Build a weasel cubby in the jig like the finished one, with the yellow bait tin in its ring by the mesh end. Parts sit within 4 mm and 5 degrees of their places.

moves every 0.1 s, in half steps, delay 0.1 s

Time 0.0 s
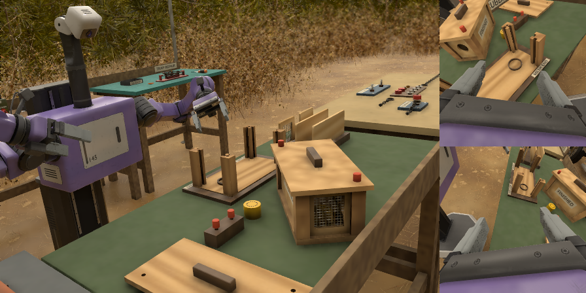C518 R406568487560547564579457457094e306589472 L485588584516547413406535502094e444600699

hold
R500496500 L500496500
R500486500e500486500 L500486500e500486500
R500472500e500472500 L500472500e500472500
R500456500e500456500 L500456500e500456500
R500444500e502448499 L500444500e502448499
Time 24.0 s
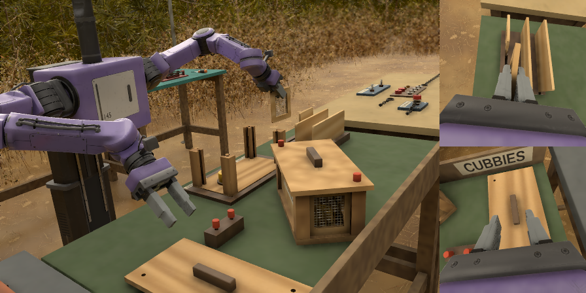C518 R473596432558567453437500422046e360541450 L550575623554570547567500425012e482523670

L428472408500544500500
L427482406500544500500
L425490404500546500500
L424494403500546500500
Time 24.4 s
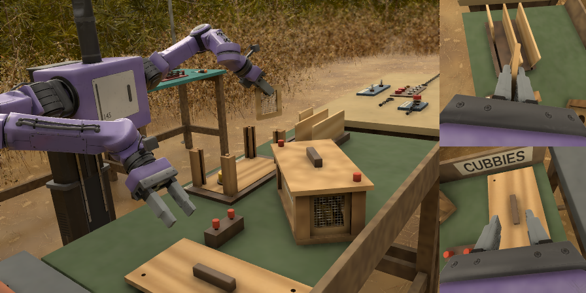C518 R473596432558567453437499422046e360541450 L537569607564570532544500410012e480519670

L425498404500546500500
L423500405501544502500e514494472
L422500403499544503500
L422500403499546503500
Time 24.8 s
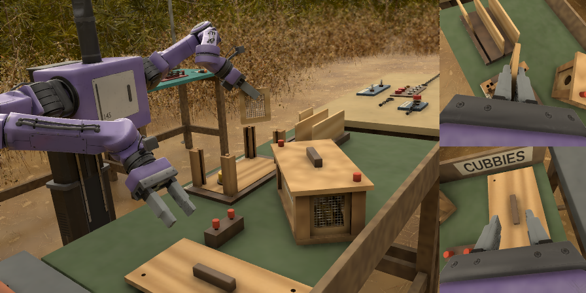C518 R473596432558567453437500422046e360541450 L523568590571569513518500402012e481517666

L422498403498546501500
L421498404498546501500
L420498402498546501500
L420500402499546503500
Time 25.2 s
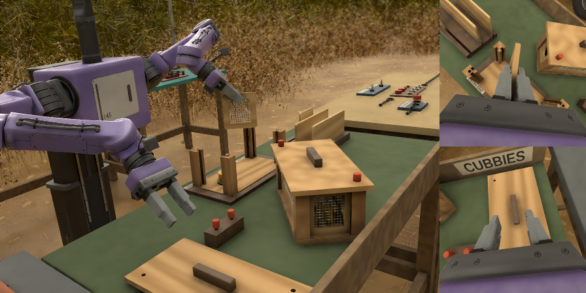C518 R473596432558567453437499422046e360541450 L509567573572570493491500400012e484515659

L420500402500546500500
L419502404500546500500
L419504406498544501500
L422506409499544503500
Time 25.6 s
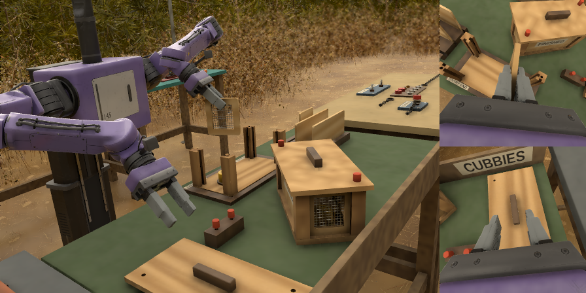C518 R473596432558567453437499422046e360541450 L495567556567569474464501407012e487513648

L426510415499540503500
L432514419499538503500
L446518436498530501500
L462522455498522501500
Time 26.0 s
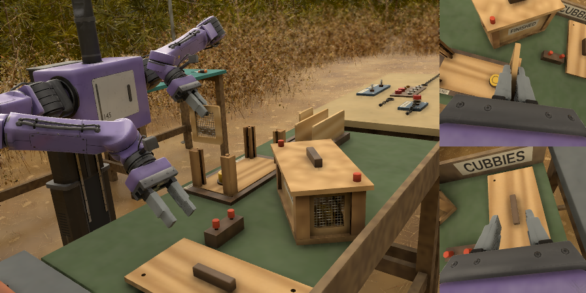C518 R473596432558567453437499422046e360541450 L484569543560570461445500417012e488513637

L480516477
L491510492
hold
hold
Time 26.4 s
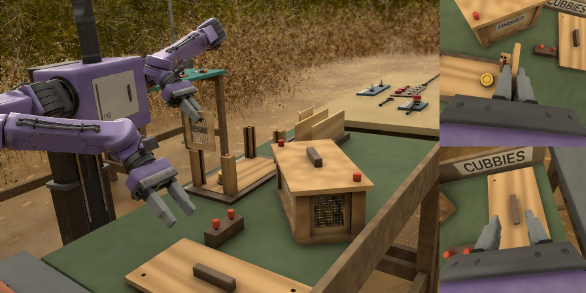C518 R473596432558567453437500422046e360541450 L479572537556570455437500422012e489514633

hold
L515504501
L532508502
L543510503501502502500
L539510502
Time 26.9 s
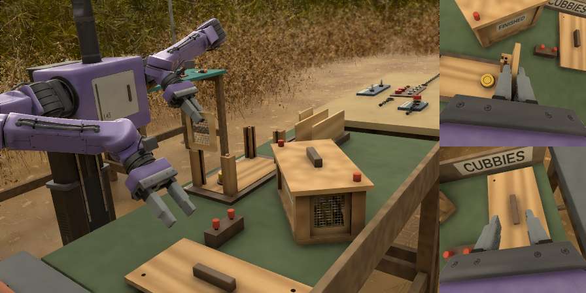C518 R473596432558567453437500422046e360541450 L481572537556570455437500422012e490515634

L524508503
L511508501
L502510499
L498514501
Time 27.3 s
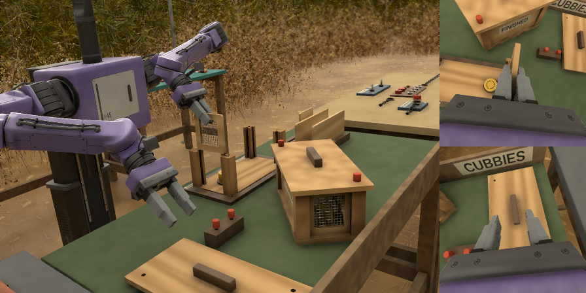C518 R473596432558567453437500422046e360541450 L486574537555570455436499423012e491518637

L498518501
L498522501
L500516500
hold
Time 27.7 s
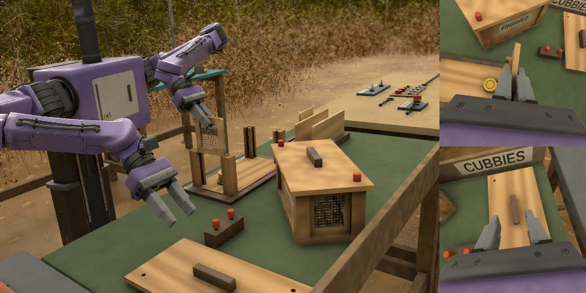C518 R473596432558567453437500422046e360541450 L486577537555570455436499423012e491519636

hold
hold
L500518500
L500540500
L500568500
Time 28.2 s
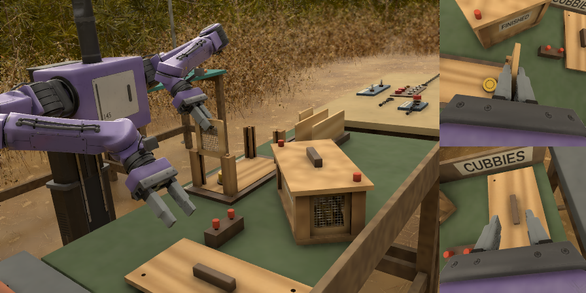C518 R473596432558567453437500422046e360541450 L486579537555570455437499423012e492519636

L500582500
L500590500
L501586502
L501572502
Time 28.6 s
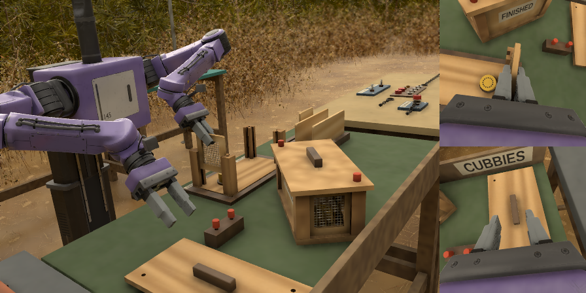C518 R473596432558567453437500422046e360541450 L486592537555570455437499423012e494525632

L499556503
L500540500
L501530502500500500518
L501518502
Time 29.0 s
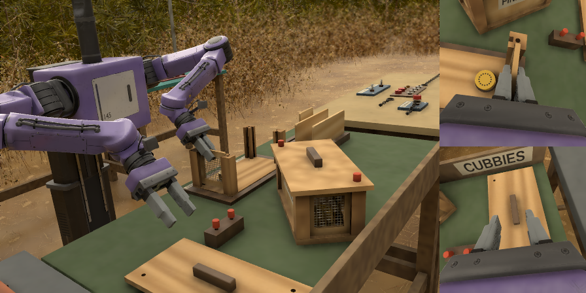C518 R473596432558567453437500422046e360541450 L486603537555570455437499423012e495531629

hold
hold
hold
hold
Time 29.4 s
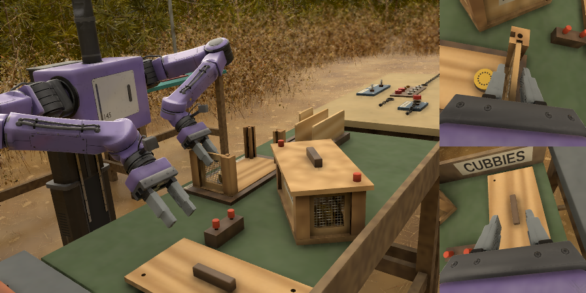C518 R473596432558567453437500422046e360541450 L486606538555570455437499423030e495532628

L500478500
L501454502500498500500
L511426515500494500500
L526416534500486500500
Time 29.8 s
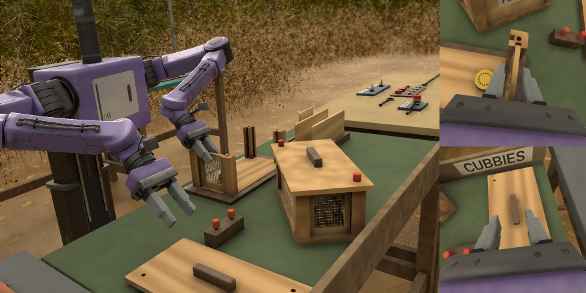C518 R473596432558567453437500422046e360541450 L486602538555570455437499423030e495530629

L552430563500476500500
L572454586499468498500
L584478603502462499500
L588490608502460499500
